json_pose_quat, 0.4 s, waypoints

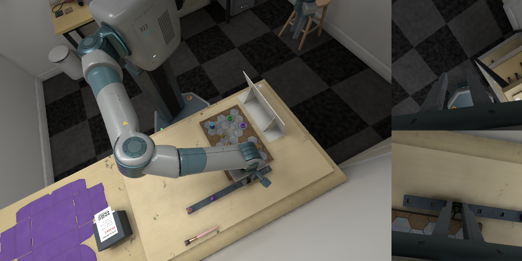R 744 -220 877, 19 -9 -98, -42 -91 0, 21. L 519 537 977, 1 -1 -100, 64 -77 1, 42. Base. Camera 720 -365 1700, -34 22 -91, 77 63 -14
{"right": {"position": [0.744, -0.220, 0.877], "rotation": [0.023, 0.971, -0.213, 0.103], "gripper": 0.021}, "left": {"position": [0.519, 0.537, 0.977], "rotation": [0.004, 0.940, 0.341, 0.001], "gripper": 0.042}, "base": [0.000, 0.000, 0.000]}

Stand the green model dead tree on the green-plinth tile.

{"right": {"position": [0.711, -0.196, 0.947], "rotation": [0.022, 0.971, -0.213, 0.103], "gripper": 0.000}, "left": {"rotation": [0.003, 0.940, 0.342, 0.000]}}
